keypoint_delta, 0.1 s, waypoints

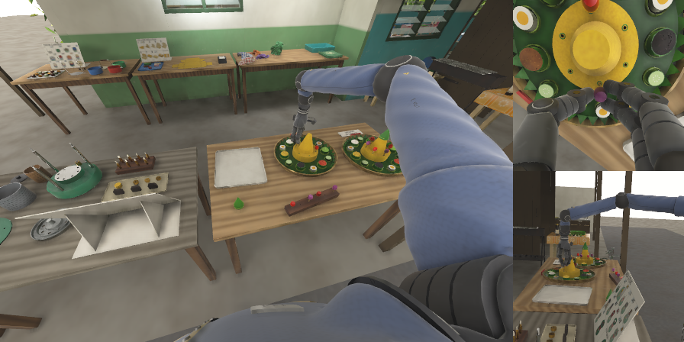R 258 658 913, 0 100 0, -53 0 -85, 10, tips 0 -17 176, 15 17 178, -15 14 177. Base. Camera 1549, 0 72 69, 100 0 0

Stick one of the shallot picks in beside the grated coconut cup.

R500510501496499490506499507t500512495i500490496m500493497 B500500500
